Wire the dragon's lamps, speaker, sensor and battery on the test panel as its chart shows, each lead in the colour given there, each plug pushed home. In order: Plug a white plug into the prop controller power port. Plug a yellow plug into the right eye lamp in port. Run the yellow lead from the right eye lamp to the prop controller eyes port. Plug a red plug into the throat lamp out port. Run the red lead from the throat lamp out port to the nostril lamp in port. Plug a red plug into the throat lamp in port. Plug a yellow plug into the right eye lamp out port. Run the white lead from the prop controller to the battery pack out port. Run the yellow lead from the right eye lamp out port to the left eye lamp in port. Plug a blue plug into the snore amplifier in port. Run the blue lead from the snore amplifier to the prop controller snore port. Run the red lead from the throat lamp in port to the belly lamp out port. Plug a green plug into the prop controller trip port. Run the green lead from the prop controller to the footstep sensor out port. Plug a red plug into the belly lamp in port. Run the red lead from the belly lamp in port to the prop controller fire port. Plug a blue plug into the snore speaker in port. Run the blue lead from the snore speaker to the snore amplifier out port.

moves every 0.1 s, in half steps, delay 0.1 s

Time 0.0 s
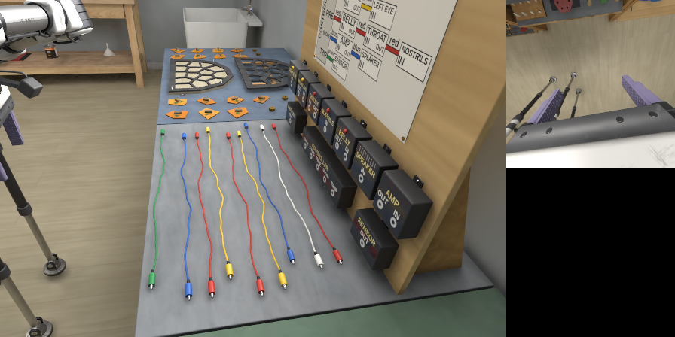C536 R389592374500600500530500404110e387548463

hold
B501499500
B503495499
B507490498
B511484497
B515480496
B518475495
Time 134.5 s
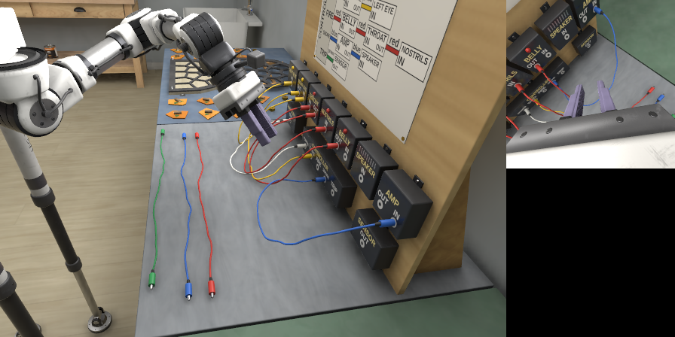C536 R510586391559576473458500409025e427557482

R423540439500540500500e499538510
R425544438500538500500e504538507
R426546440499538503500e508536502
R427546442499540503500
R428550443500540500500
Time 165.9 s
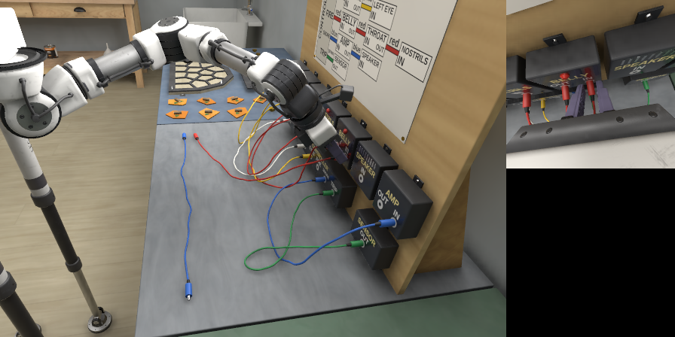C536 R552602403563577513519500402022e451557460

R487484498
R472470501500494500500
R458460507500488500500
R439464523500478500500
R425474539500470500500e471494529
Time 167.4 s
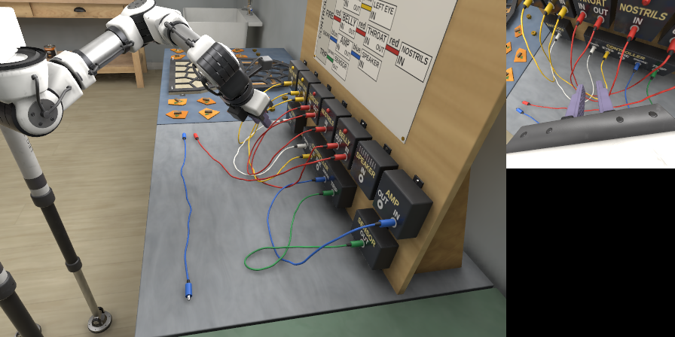C536 R507599435542576550577499437022e428551479

R426532574501462502500e452510529
R427532573501462502500e451512528
R427534573500460500500e447508525
R430534573500460500500e444482516
R430534573500462500500e442478512
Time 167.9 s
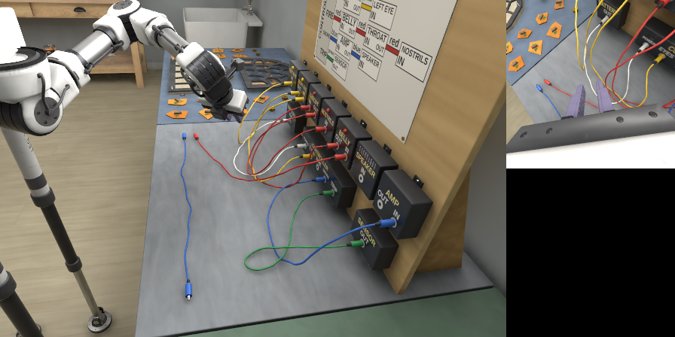C536 R488607454522576560594499466022e415553486

R429534572498462501500e444494516
R429538572498460501500e446514519
R430542573501460502500e449520520
R433544571501462502500e449520517
R436544567500464500500e450520514
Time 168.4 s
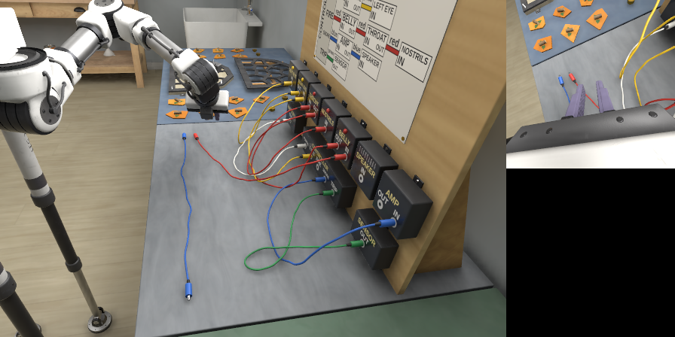C536 R470616473500577564600500500022e401553490

R442544562500466500500e459512509
R451544554500468500500e472492501
R466536537500476500500e487488498
R480526521500486500500e497500499
R492512510500494500500
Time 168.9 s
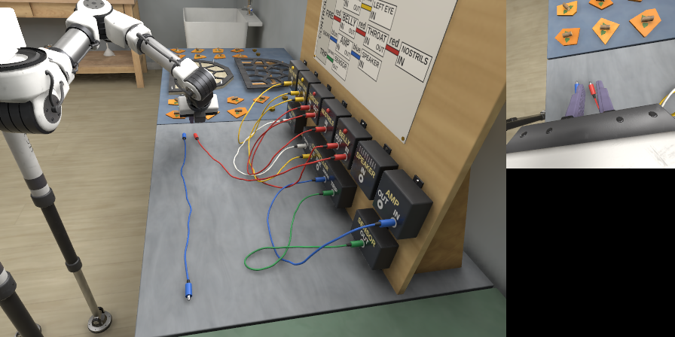C536 R457627487482577562596500528022e392554492

hold
hold
R499500498
R499504498
R501518497
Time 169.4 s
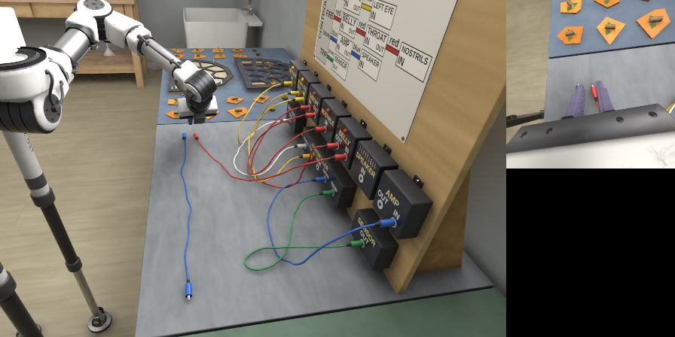C536 R455629489480577561595500531022e391555492

R502534496
R502552496
R501558497e519532505
R501548497e514522503
R502528499
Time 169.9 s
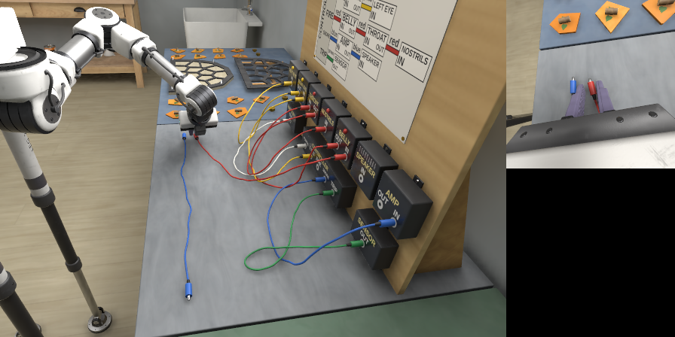C536 R456640488480576561595500531022e394560494

R502512499
R500504500
hold
R500500500500500500478
R500500500
hold
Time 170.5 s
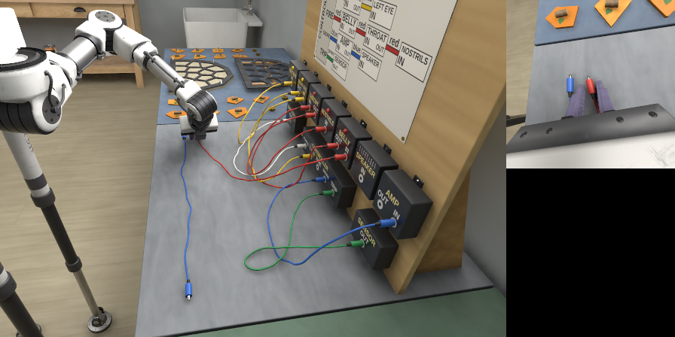C536 R456642488480577561595500531022e395562494

hold
hold
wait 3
R500490500500502500500
R497476499500504500500
R492450495500512500500
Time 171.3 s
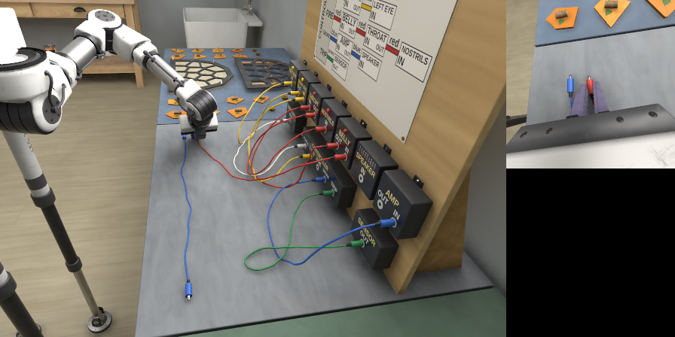C536 R456641488481577561595500530011e395562494

R488430491500520500500e459448490
R487412487500528500500e446434484
R491406477500534500500e441434480
R502408466500538500500e451448481
R518418456501540502500e471486494
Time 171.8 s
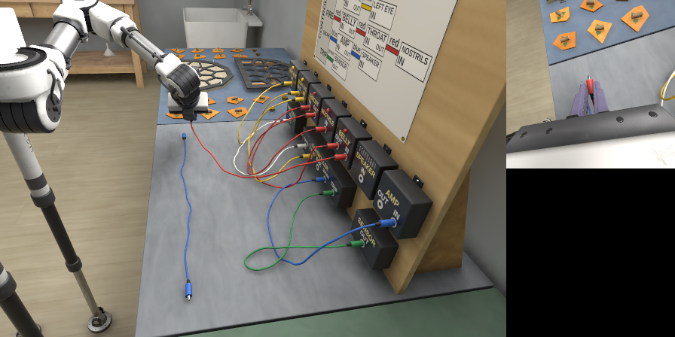C536 R453621484495577564600500508011e384549491

R538434446501540502500e501504502
R554452439500538500500e529500501
R567472433500538500500e552492496
R575488431500538500500e563496496
R580502435500540500500e568504496
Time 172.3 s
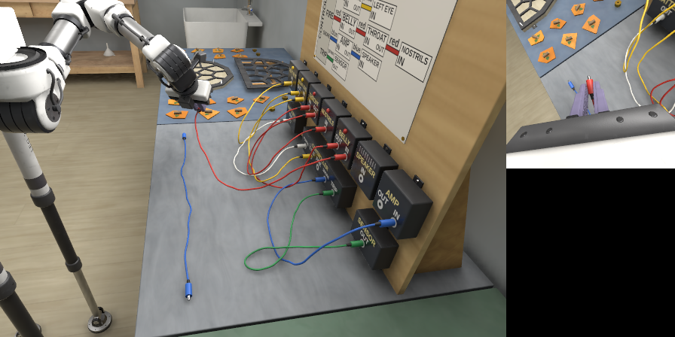C536 R465608469517577562596500474011e386546490

R582510438500540500500e568510496
R584518442499540498500e565516495
R584524442499540498500e562518495
R584528446500540500500e560520494
R584530449500538500500e557524493
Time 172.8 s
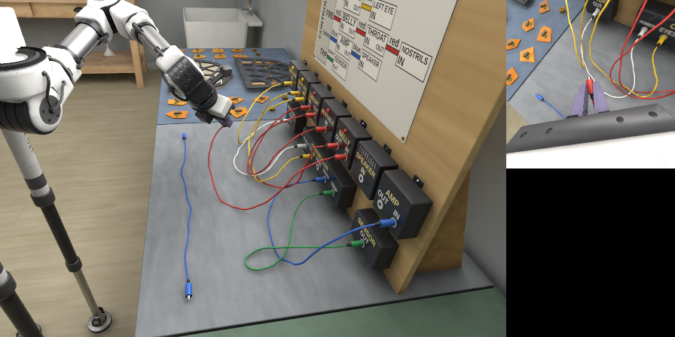C536 R486612453537577553581500442011e403548488

R585532451500538500500e554526493
R586534452499540498500e548532494
R585536455499540498500e545534493
R585540459500540500500e542534493
R587540463500540500500e541534491
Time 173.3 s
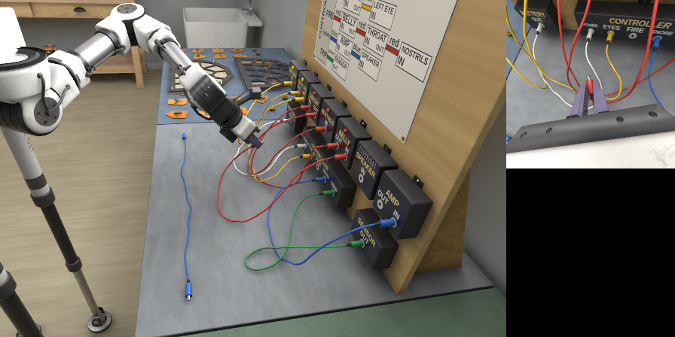C536 R508620441553577537557500418011e417555486

R590540466499540498500e539536490
R587536473499538498500e536534490
R585534481500536500500e531532490
R575526492500530500500e525528492
R563520499499522498500e521524492
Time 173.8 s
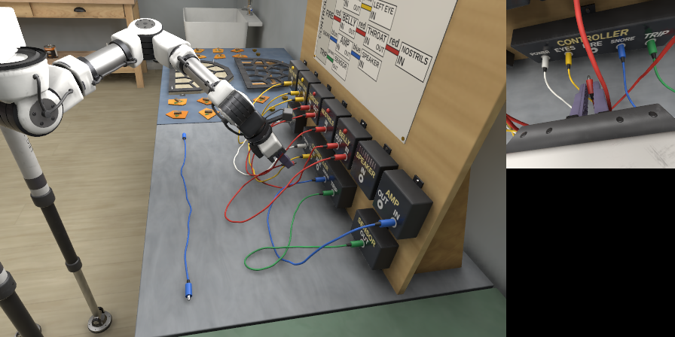C536 R530630433562577518527501404011e428564483

R544510503499512498500e516512492
R528504504
R515500505
hold
hold
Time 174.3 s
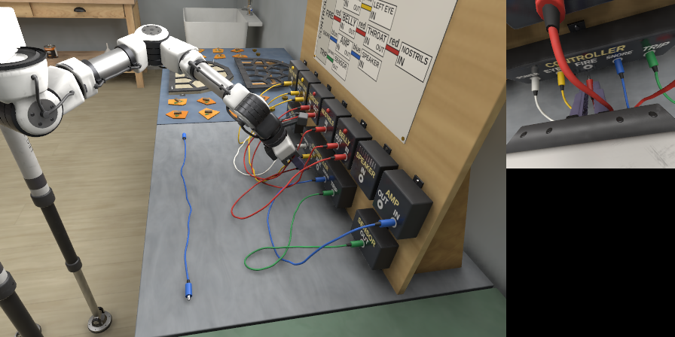C536 R539632434563576513520500402011e432567481

hold
R504498500
R509498499
R516500500
R520500502
R524500504
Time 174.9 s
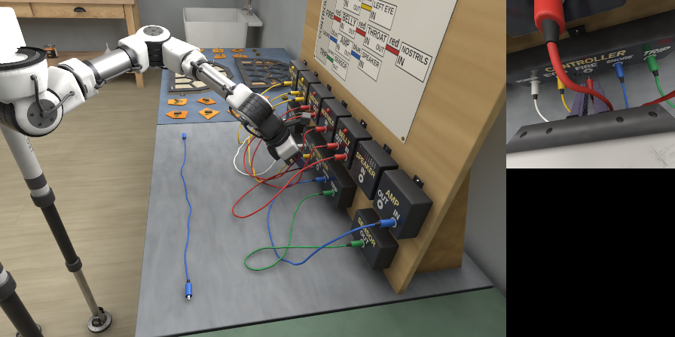C536 R541632434563576513519500402011e433567480

R522500505
R521500504
R522500505
R522500505
R522500505
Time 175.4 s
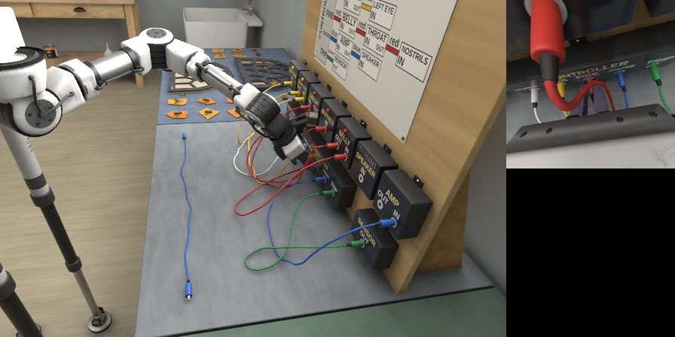C536 R545632434563577513520500402011e436568479

hold
R517500504
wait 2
R508500502e498496501
R503500501501500497511e495496503
R501500502e495498503
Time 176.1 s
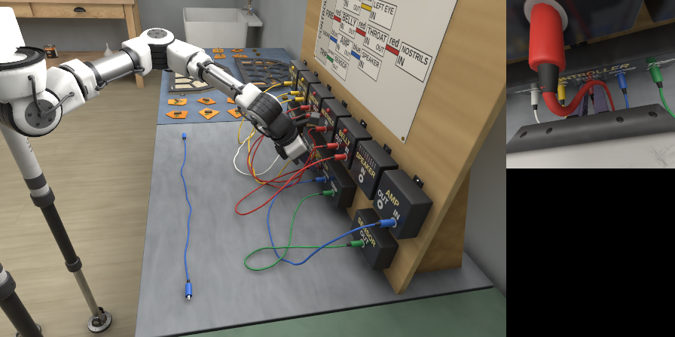C536 R545632434562577513520500402011e436568478

Re498500501
hold
R500500500498500501500
R500500500
hold
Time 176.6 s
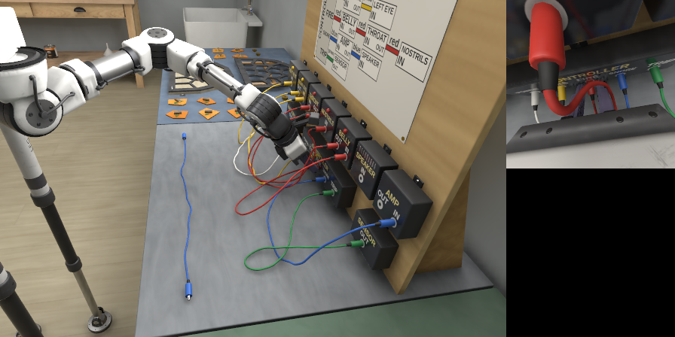C536 R545632434563576513519501402022e436568478

R492496498
R476490496
R458480497500498500500
R443474499500492500500e467470515
R428470509500482500500
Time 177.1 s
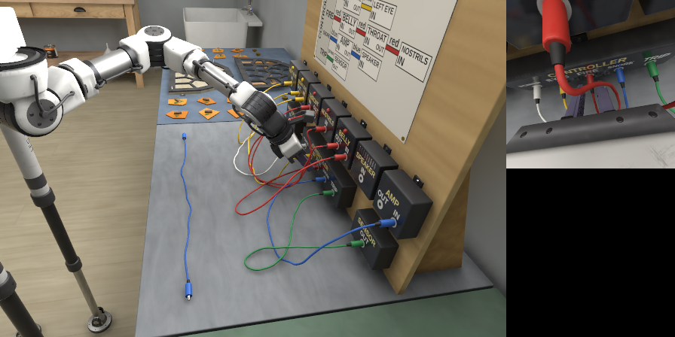C536 R541630434563576513520500402022e433567480

R418468522500472500500
R409470535498466501500e449466520
R406472541498462501500e448466518
R402476543501460502500e450466514
R402478543501460502500e449470512
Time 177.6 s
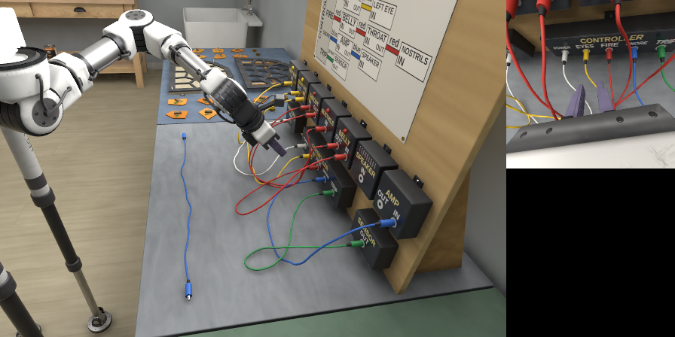C536 R520622440559576527543499409022e421558485

R403480545500460500500e448472511
R403480545500458500500e447482514
R402484546499458503500e450510519
R402486546499458503500e445516522
R401488549500460500500
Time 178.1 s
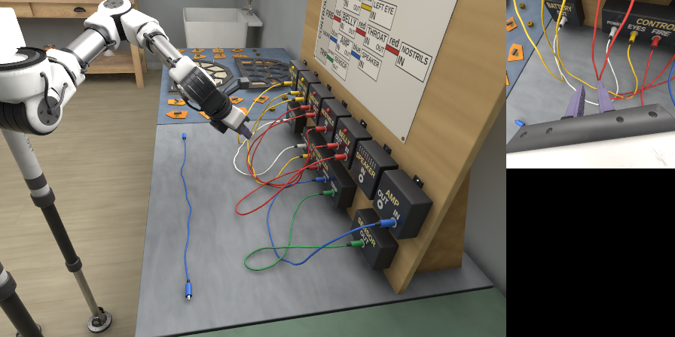C536 R495616452545576546571500430022e407554489

R401488549500460500500
R401490549501458502500
R404492550501458502500e438490505
R403496552501458502500e431474498
R404500554500458500500e423468493
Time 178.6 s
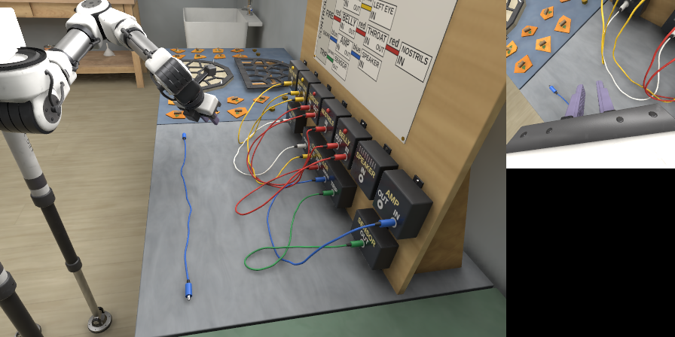C536 R473614463529576558590500456022e391554492

R406504557500460500500e423484493
R412512559498460501500e427502496
R423528561498460501500e438512498
R439544561501460502500
R467556553501464502500
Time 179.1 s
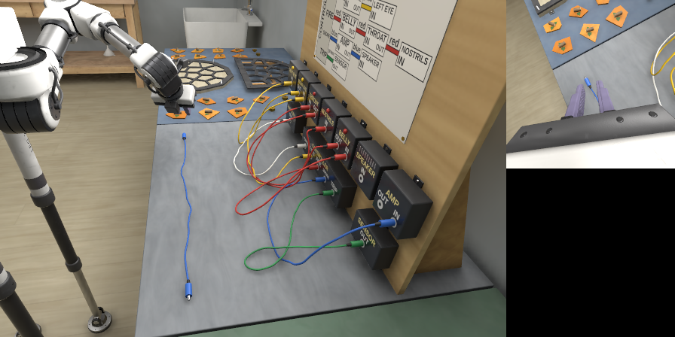C536 R448616479505577564600499493022e372551491

R495560541500468500500
R510550524500476500500
R515532512500484500500
R511514503
hold
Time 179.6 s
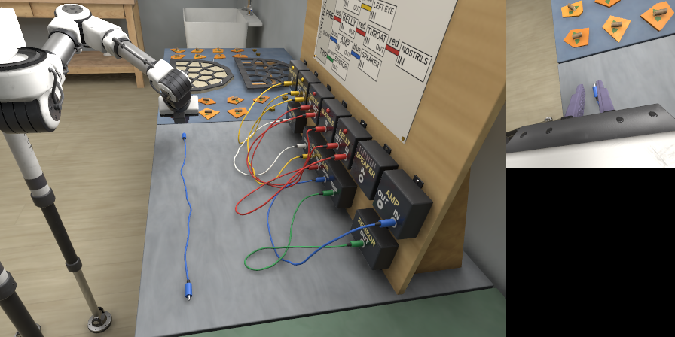C536 R445628488488577563598500518022e376559494

R500500500
hold
hold
hold
R502516499e506500501
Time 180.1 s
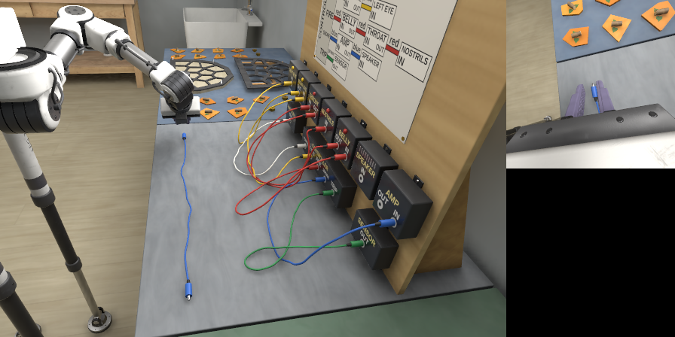C536 R446629488488577563598500519022e377560494

R501534497
R502552496
R502560496
R502548499
R500530500
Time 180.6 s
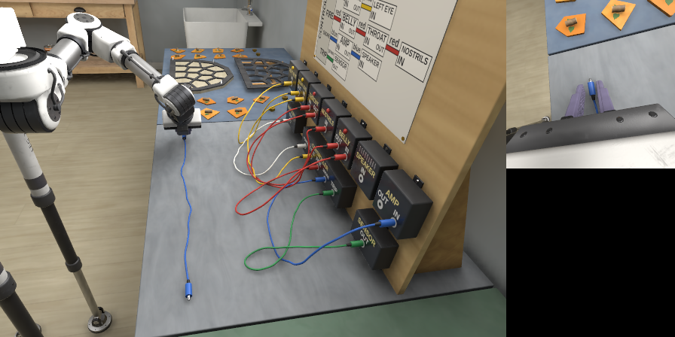C536 R446640487488577563598500519022e380565495

hold
R499504498
hold
R500500500500502500478
hold
hold
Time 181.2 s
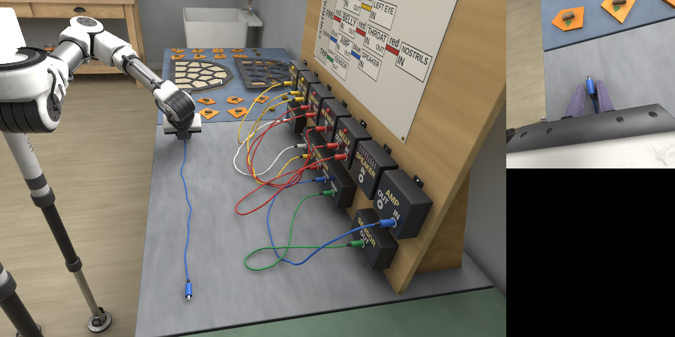C536 R446642487489577563598500518021e380567496

hold
hold
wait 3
R502490499e503488498
R503476498500502500500e504480495
R516454492500508500500e501470494
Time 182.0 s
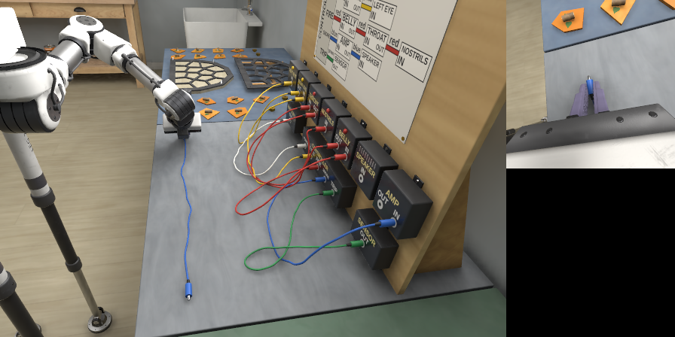C536 R446642487489577563598500518011e380566496

R533436485500516500500e507464493
R549426470500524500500e523460491
R559426455500528500500e536460490
R565432441500530500500e548466490
R565438434500532500500e555470487
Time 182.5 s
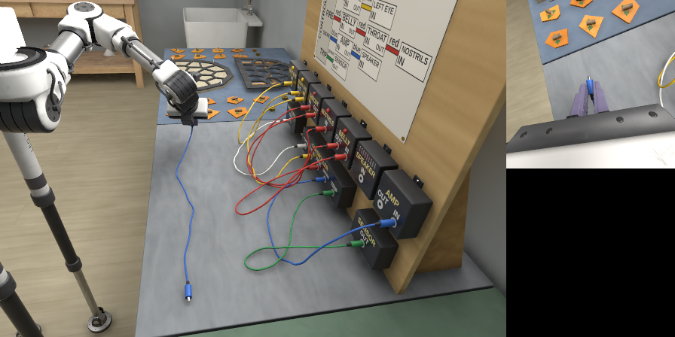C536 R457624480500577564600500500011e384557494

R566444427500532500500e560474487
R563448424500532500500e566476481
R563452419500530500500e568480482
R565456418500530500500e569480479
R564460416500532500500e569482474
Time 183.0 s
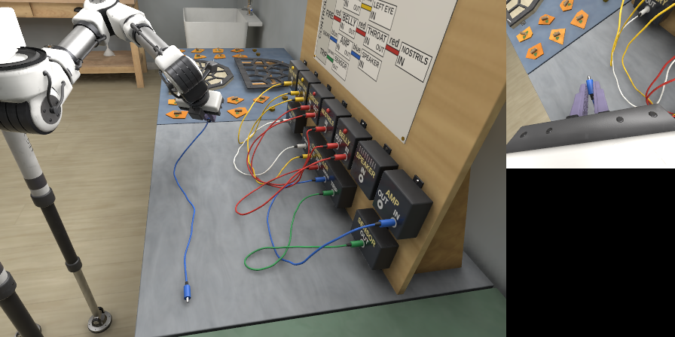C536 R473611461517577562596500473011e400550490

R565462415500532500500e568484473
R565462415499532498500e567484468
R564464414499532498500e566486466
R564468414500532500500e565488465
R566470413500532500500e566492462
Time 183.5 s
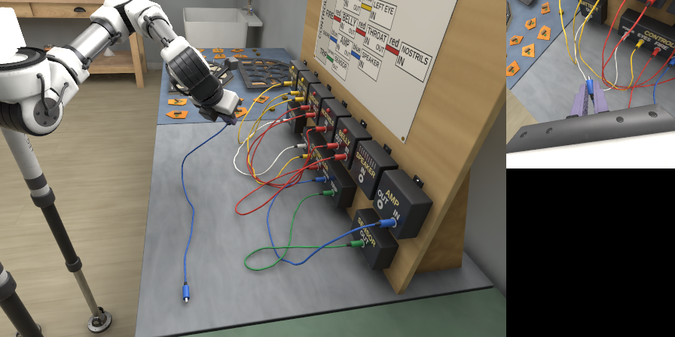C536 R489601439534577555585500447011e417546482

R566474413500532500500e564492459
R566474413499532498500e558492457
R569478413499530498500e557494456
R569480413500530500500e557500456
R571484412500532500500
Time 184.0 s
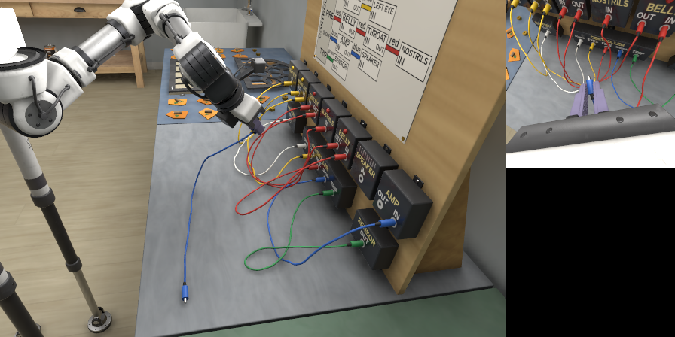C536 R505595419546577544569500428011e434544471

R572488414499532498500e563536461
R574492417499532498500e562542460
R576498418500532500500e556532454
R579506421500532500500e548522452
R580514428499532498500e543524455
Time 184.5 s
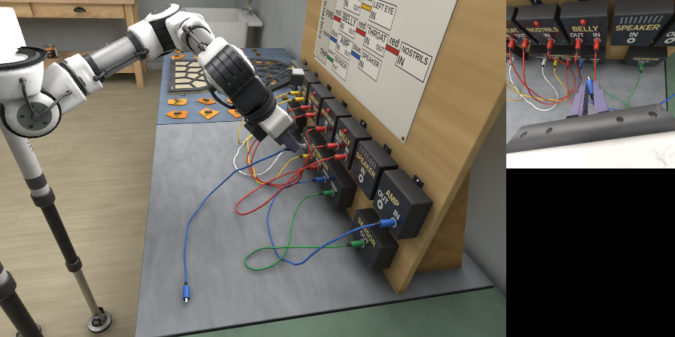C536 R525592394557577529544501410011e449550460

R581526441499530498500e536528464
R575536454499528498500e531530470
R566536474501522497500
R554532488499516498500
R538522500499510498500
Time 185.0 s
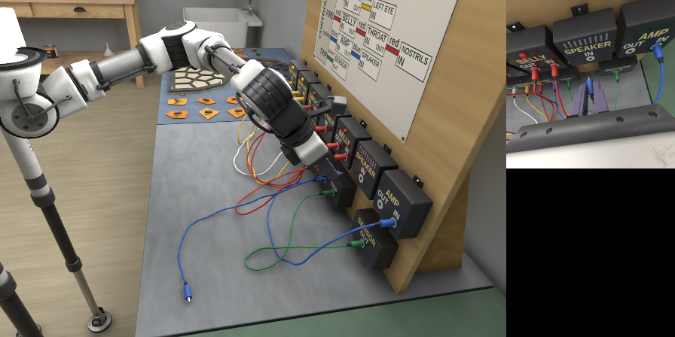C536 R542599382562577516524500403011e458557450

R525512503
R512502504
hold
R501500502500500500500
hold
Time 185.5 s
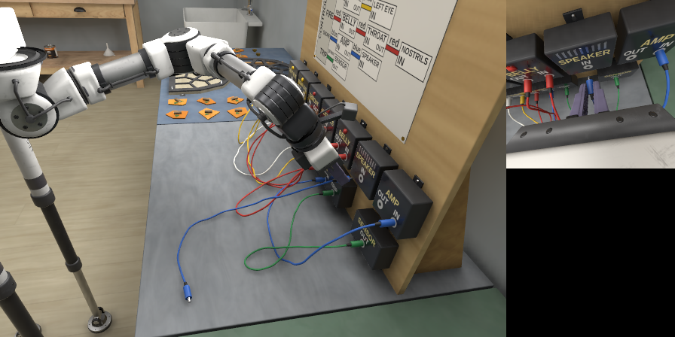C536 R548602382563576512519500402011e460560449

hold
R504500500
R509500499
R516500500
R520502502
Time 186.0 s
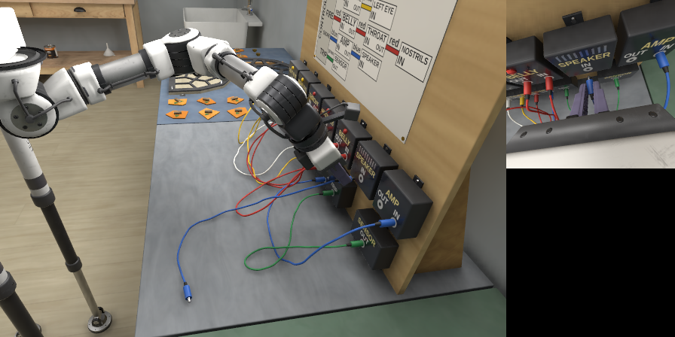C536 R550602382563577512519500402011e460560449

R524500504
R522500505
R521500504e504496491
R522500505
R524500504
